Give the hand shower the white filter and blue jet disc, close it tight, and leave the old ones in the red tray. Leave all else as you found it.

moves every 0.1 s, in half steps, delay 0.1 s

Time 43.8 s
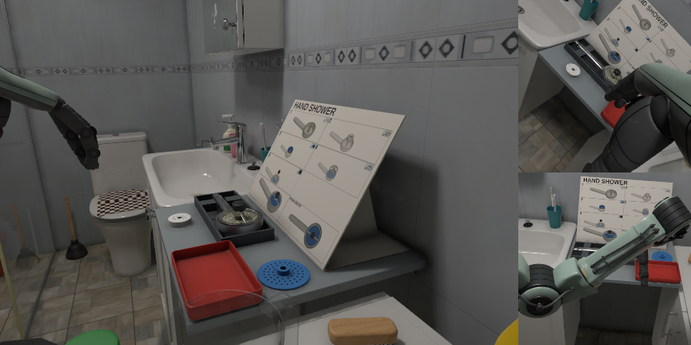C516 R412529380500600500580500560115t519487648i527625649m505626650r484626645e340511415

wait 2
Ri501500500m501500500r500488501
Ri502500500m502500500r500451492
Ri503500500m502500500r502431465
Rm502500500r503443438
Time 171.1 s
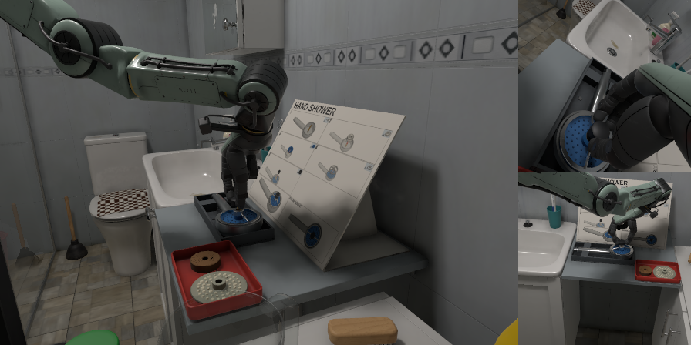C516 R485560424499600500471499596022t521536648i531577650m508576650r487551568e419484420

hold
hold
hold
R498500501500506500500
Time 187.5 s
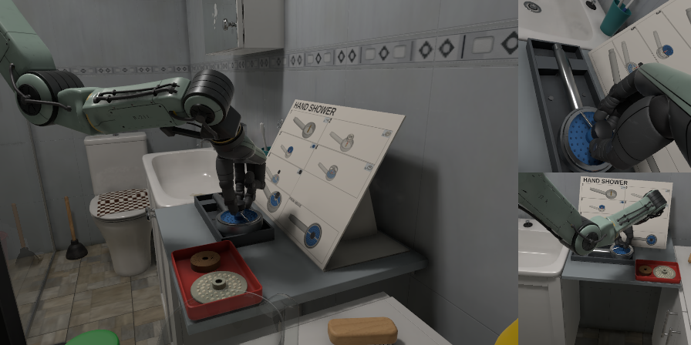C516 R485563424499600500547500588022t519535648i531577650m508577650r487549573e397506422

R500500500500576500500i499494498r500501497
R500500500500574500500m499495498r500501497
R500500500499568498500r500501497
R501500502497566499500
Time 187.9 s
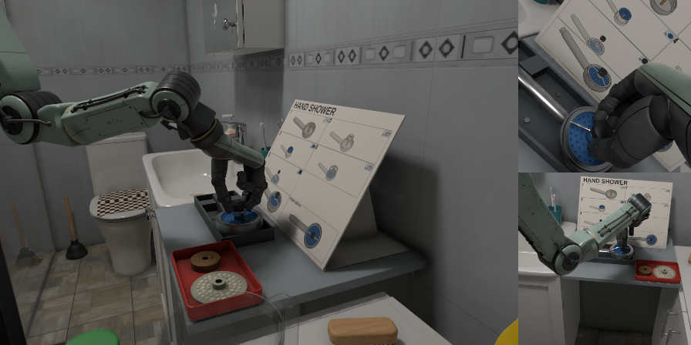C516 R485563424499600501587500549022t519536649i531577650m508576650r487550569e382515429

R501500502498564501500
R500500500498562501500r500501499
R500500500497560499500
R501500502497560499500
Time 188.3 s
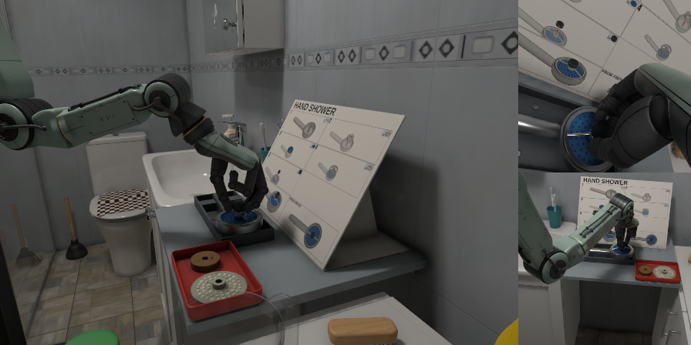C516 R485563424499600501600501503022t520536649i531577650m508576649r487551568e373519435

R501500502500560500500
R500500500500560500500
R500500500498560501500
R500500500496562501500
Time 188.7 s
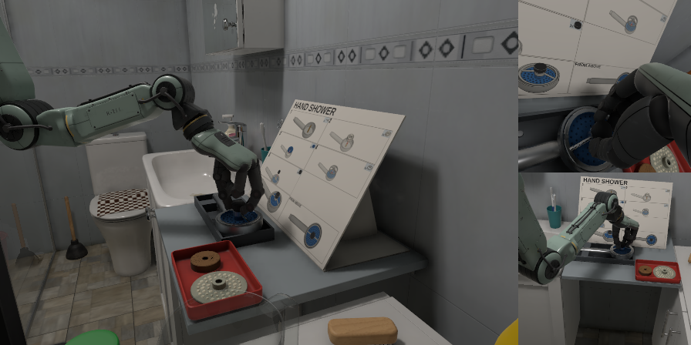C516 R485563424500600501591500458022t520536649i531577650m508576649r487551567e371520439

R502500499498564501500
R502500499498566501500
R500498500498570501500
R500500500499572503500
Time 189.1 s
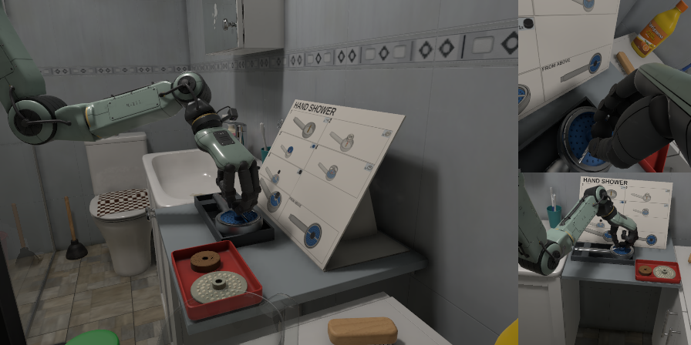C516 R485563424501600500559500420022t520535649i531577650m508576649r487551567e376518443

R502500499501574502500
R502500499501578502500
R500500500499582503500
R500498500499580503500
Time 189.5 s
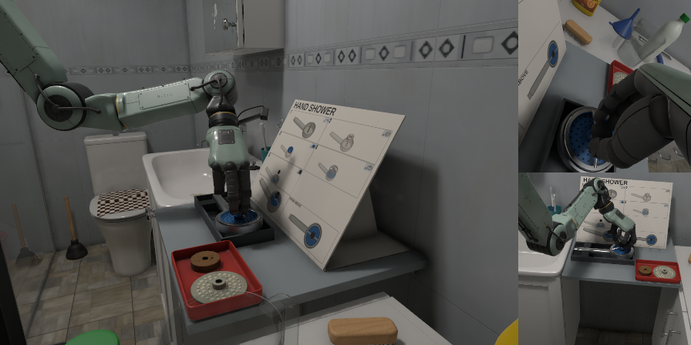C516 R485563424501600501505501400022t520535649i531577650m508576649r487551567e391512447

R500498500501574502500
R499498498501570502500
R499498498501556504500
R499498498501528504500
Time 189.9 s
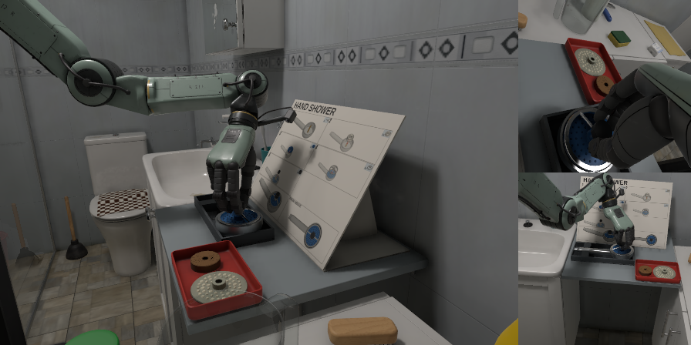C516 R485563424501600499452500412022t520535649i531577650m508576649r487551567e408499448

hold
hold
hold
hold
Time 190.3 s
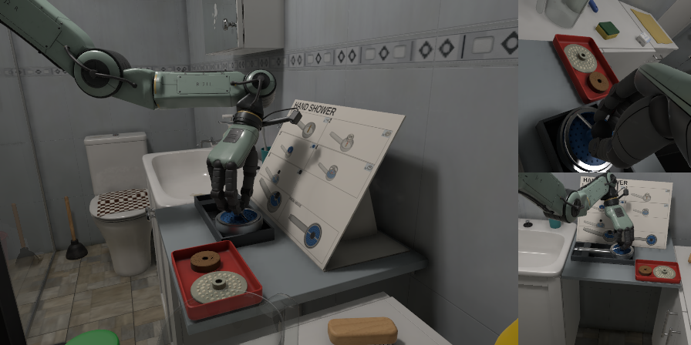C516 R485563424500600500446500416022t520535649i531577650m508576649r487551567e413495447

R498500501500498500500t500506498i500497499m500498499
R498500501500494500500t500499500i500500501m500499500
R499500503500482500500i500501500m500501500
R497500503500466500500
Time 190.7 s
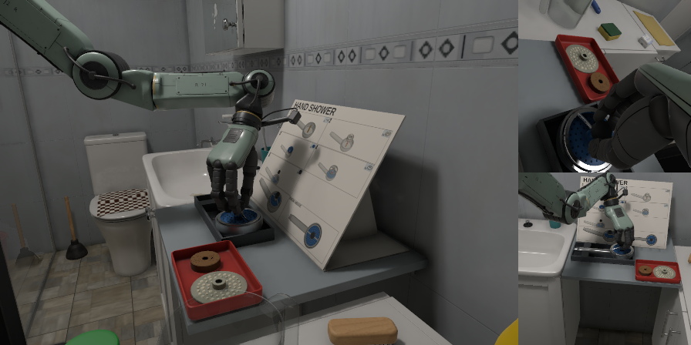C516 R485563424500600500449500414024t520534649i531578650m508576650r487551567e412496447

R499500503500446500500t500499500i500501499m500502500
R498500501500432500500i500501500m500502500
R498502501499424498500t500497500i500503500m500503500
R500502500499420498500
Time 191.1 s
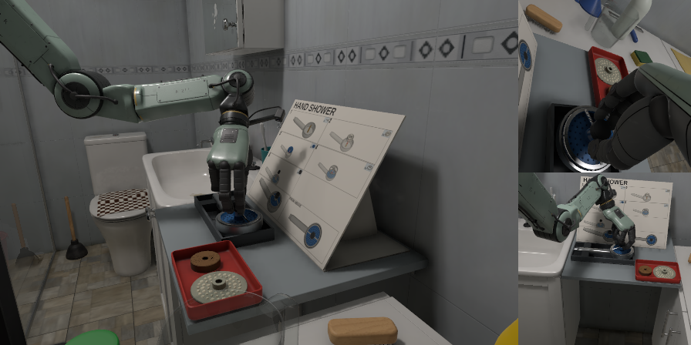C516 R485563424499600500491500400027t520533649i531580650m508578649r487551567e400506448

R500500500500420500500i500501500
R499500498499422498500r500499502
R499502498501426497500i500499500m500501500r500499506
R500502500501428497500r500498509
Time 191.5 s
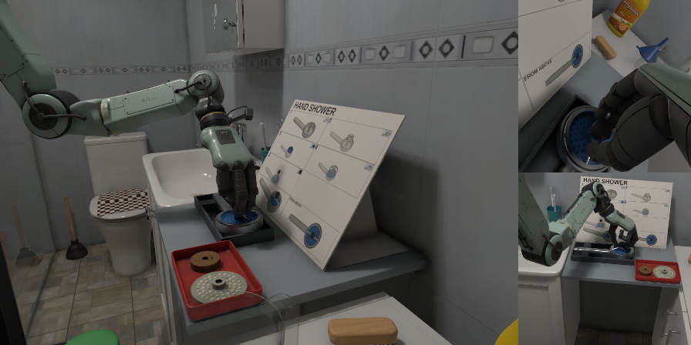C516 R485563424499600500549500413031t520531649i531581650m508580649r487551569e383516445

R500500500501432497500r500498508
R500500500502436499500r500499506
R500500500502438499500
R502500499501440497500
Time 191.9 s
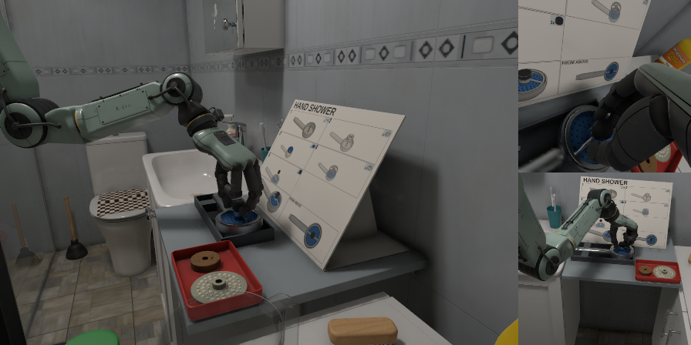C516 R485563424499600500586501448031t520531649i531580650m508581649r487548578e373520441

R500500500502440499500
R500500500502440499500
R502500499502440499500
R502502499502438499500
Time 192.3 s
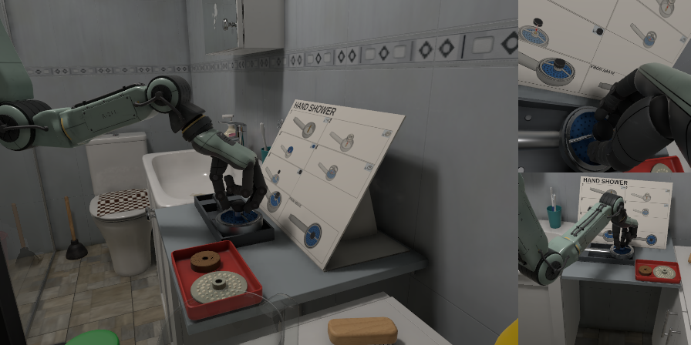C516 R484563424500600499600500492031t520531649i531580650m508581649r487549579e370520438

R502500499502438499500
R500500500503438501500
R500500500503434501500
R502500499503432501500
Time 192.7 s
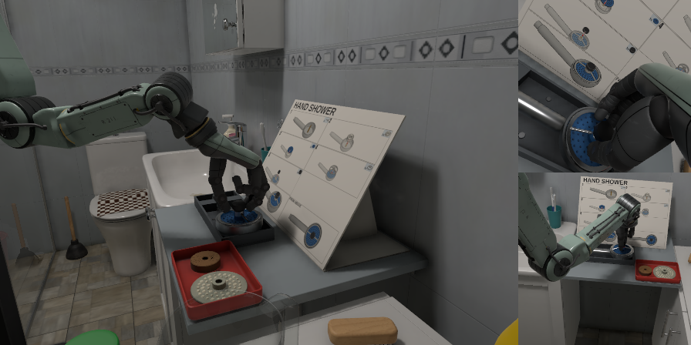C516 R484563425500600499592500539031t520531649i531580650m508581649r487549579e376518433

R502498499503430501500
R501498497503426501500
R499500498503422501500
R500498500501422502500
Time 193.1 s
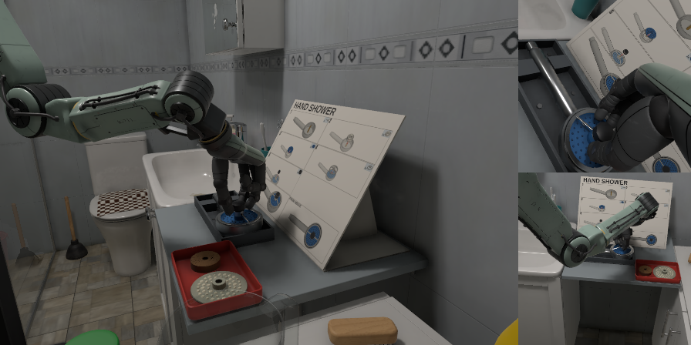C516 R485563424501600500557500582031t520531649i531580650m508581649r487549579e388512426

R501498502501428502500
R501498502501430502500
R500498500501446502500
R500496500501474502500
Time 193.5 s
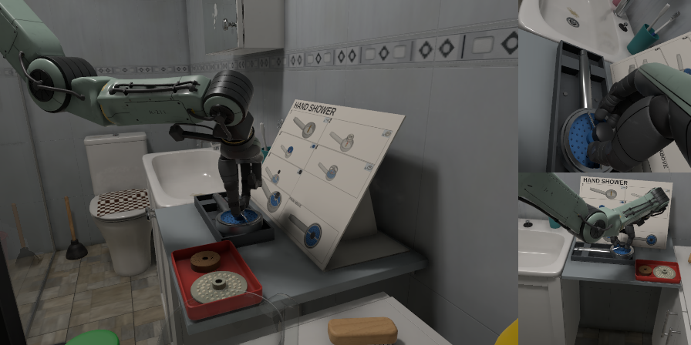C516 R485563424501600500506500600031t520530649i531580650m508581649r487549579e405499421

hold
Rt499501499
hold
R500500500t500501500i500497500m501498500
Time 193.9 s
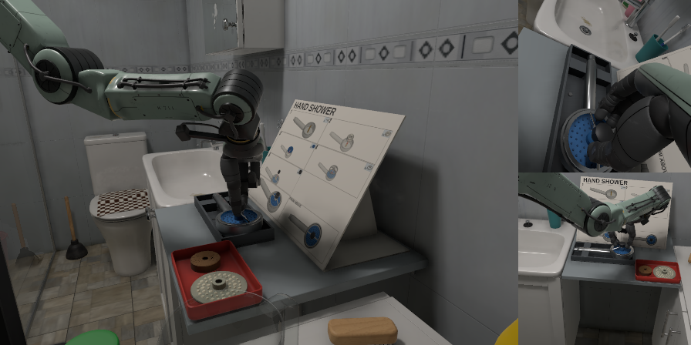C516 R485563424500600500500500600031t520531649i531580650m508581649r487549579e409495420

Rt500500501i500496500m501496500
Ri500496500m500496500
Ri500495500m500496500
R500500500500504500500t500500499i500495500m500496500
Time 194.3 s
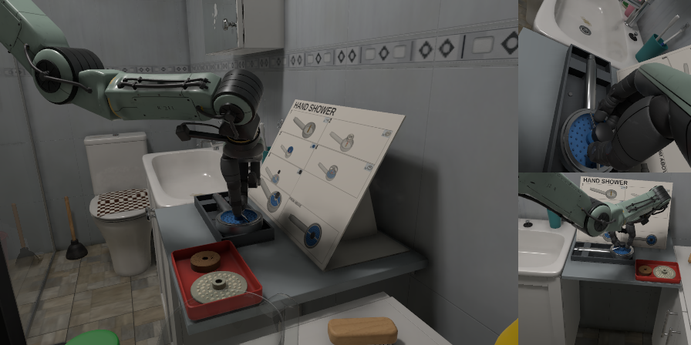C516 R485563424500600500500500600027t519530649i531576650m508577650r487549579e409495420

R500500500500506500500i500495500m500496500
R500500500500512500500i500495500m499500500
R500500500500524500500t500506499i499499499m500499499
R499500498500540500500t501511499i499498499m500497499r500500497
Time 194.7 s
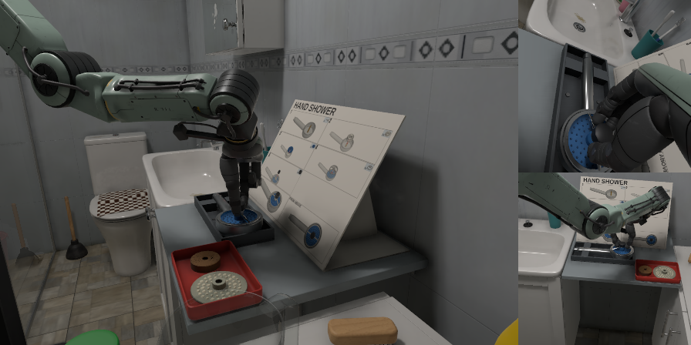C516 R485563425500600500508500600024t519530648i531572650m508575650r487549579e407497420

R499500498500558500500m500497499
R500500500500570500500t501509498i499496498m500496498r500500496
R500502500500576500500t501509498i499495498m500494498r500500497
R500502500500576500500t501510497r500500497
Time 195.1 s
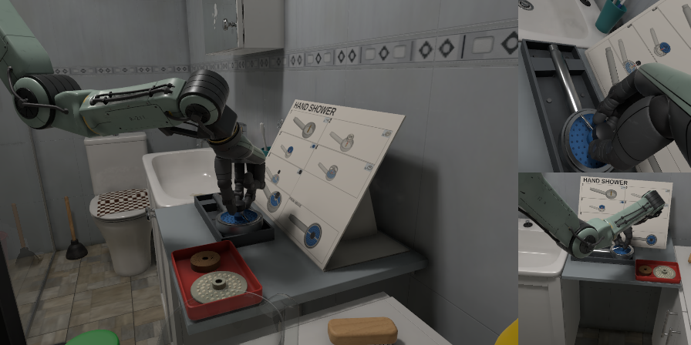C516 R485563424499600500551500586022t519534649i531573650m508576650r487549575e395507423

R500500500499574498500t501510498m499493498r500500497
R500500500499572498500r500501497
R497500499498568501500r500501497
R497500499498566501500m500493497r500501497
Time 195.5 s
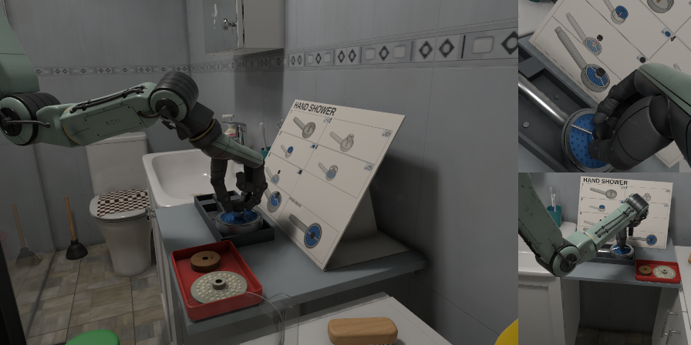C516 R485563425500600501589500545021t519534648i531573650m508576650r487549571e380516430

R497502499497564499500
R497502499497560499500i499494498r500501498
R498502501498560501500
R498502501498560501500
